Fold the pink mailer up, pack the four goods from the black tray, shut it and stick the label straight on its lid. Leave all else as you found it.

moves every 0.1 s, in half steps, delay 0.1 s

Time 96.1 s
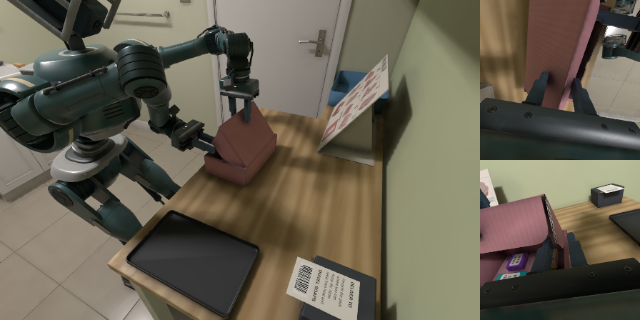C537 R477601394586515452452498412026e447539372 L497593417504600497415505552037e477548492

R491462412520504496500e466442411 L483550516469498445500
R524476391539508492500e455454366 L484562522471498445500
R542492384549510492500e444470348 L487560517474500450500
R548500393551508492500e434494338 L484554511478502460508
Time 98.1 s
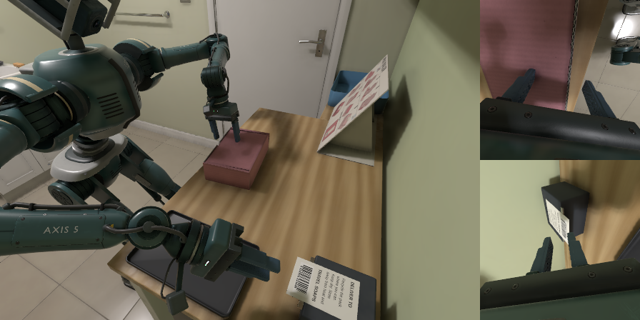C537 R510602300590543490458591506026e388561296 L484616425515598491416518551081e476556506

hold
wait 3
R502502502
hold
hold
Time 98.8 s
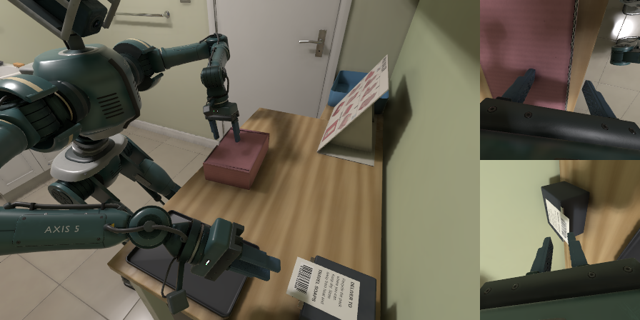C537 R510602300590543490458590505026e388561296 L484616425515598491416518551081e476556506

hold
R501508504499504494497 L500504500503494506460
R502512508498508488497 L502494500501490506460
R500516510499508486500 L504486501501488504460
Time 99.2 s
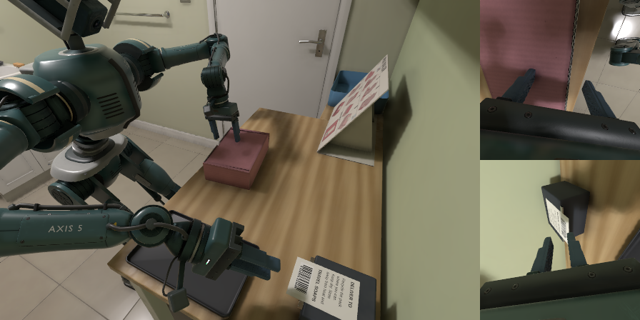C537 R510603301591540488460591506023e388563296 L484616425514599491415517549076e476556505

R500510508499508484500 L506478501500488502460
R501512514499508484500e496554503 L506474499500488502460
R500512512497508486500e493572505 L506476497498488502460
R509514504497510484500e498586513 L507478496498476502460
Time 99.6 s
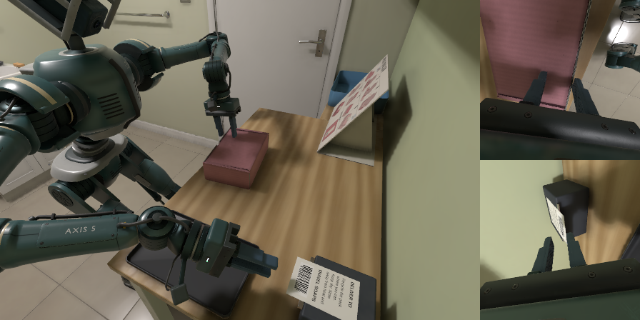C537 R510606303594530482471595507023e388572296 L485611425513599492410515542039e476554505

R526512497498512480500e515596524 L511476496496456503465
R537518493498514478500e523604534 L515476495495444505500
R540518488499512484500e530586537 L521478494495432505500
R542512486501506494477e535554532 L527476493495422505500
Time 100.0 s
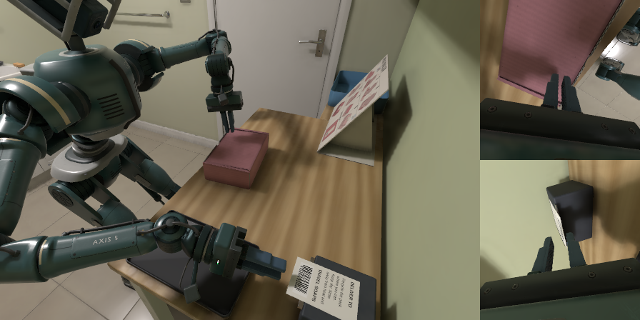C537 R516609303595517473484598507023e390591301 L488607424512599494401513510003e476552503

R533504490 L531476490493414505500
R516502497 L533480490493412507500
L533480490493412507500
L533480490493414505500e500488482
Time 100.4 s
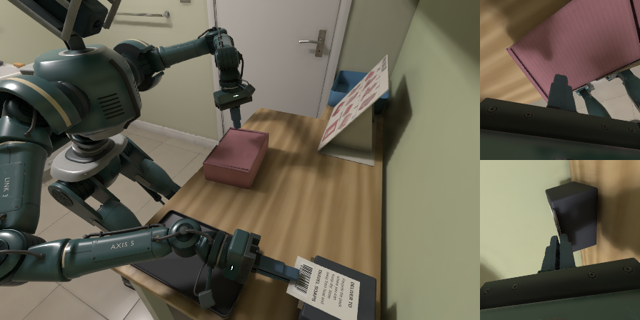C537 R521610301595516472485599508001e395598305 L494602422510599497414507450000e476550499

L535480489493414505500e500486480
L535482489493414505500e500488480
L525488491495438505500e501494484
L509494496496472503500e500496492
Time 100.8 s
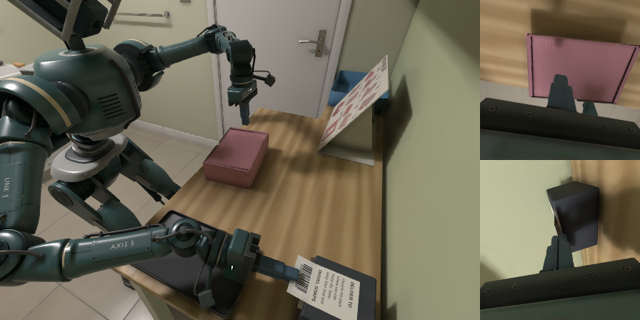C537 R521609301595516472486599507000e395598305 L501598420508600498459501409000e476547494

hold
hold
hold
hold
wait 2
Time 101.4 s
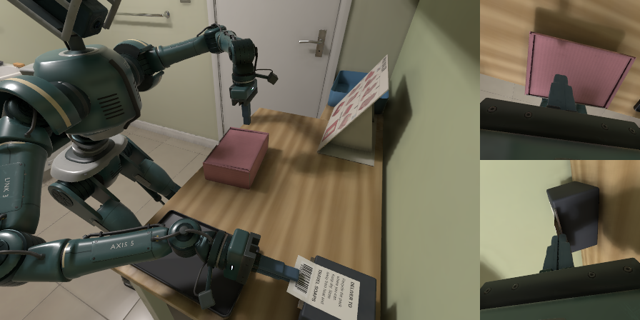C537 R521609301595516472486599507000e395598305 L502597420507600497464500407000e476547493

hold
R496490501e496500499 L496500501
R491474506e493500497 L493500504
R483446526e489502498 L489498506
R475432550e491512504 L489498506
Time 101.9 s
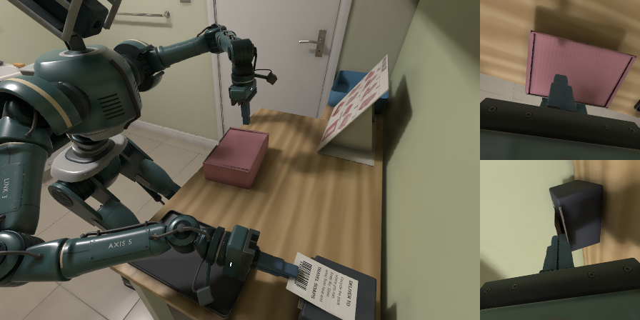C537 R520606302595516472485599508000e394598305 L501597420507600497464500407000e476547494

R468450578e491532514 L491500504500498500500
R462478595500498500500e491552526 L493500504
R457492602500496500500e491550528 L494500503
R457494604500496500500e496538523
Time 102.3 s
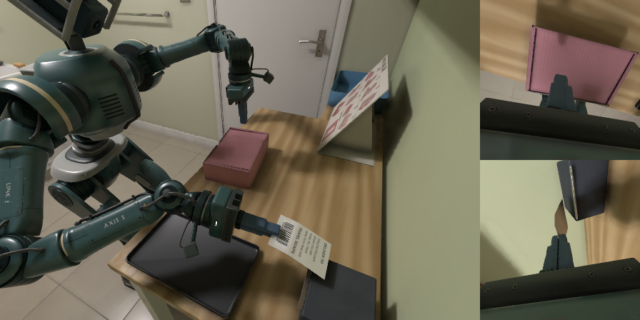C537 R513597319595517474485599507000e392604307 L499597421507600497465500406000e476546496

R457496604500496500500e502532522
R458500606500496500500e509532525
R458500606502496500500e514534530
R458500606502496500500e519536537
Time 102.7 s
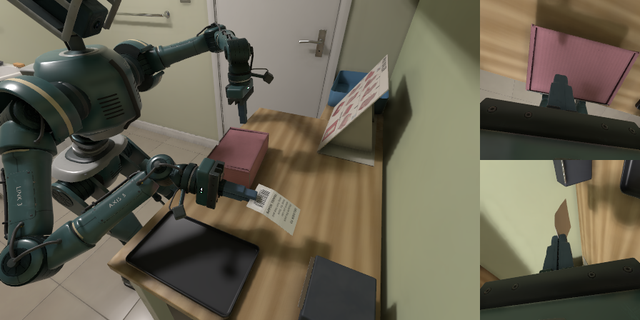C537 R503597341596517476484599507000e392612313 L499597421507600497465500406000e476546496

R457498604500496500500e523538544
R457498604500496500500e526538550
R456500607500496502500e530540557
R458504606500496502500e531540563
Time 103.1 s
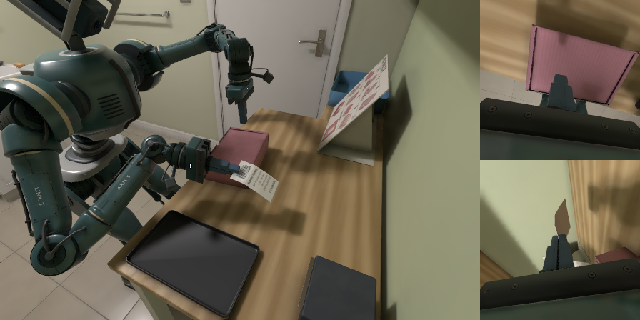C537 R494597364596517479484599507000e397620322 L499597421507600497465500406000e476546496

R460508606500496500500e530540570
R462510605500496500500e527538576
R472510607e531534588
R483508611e537526597
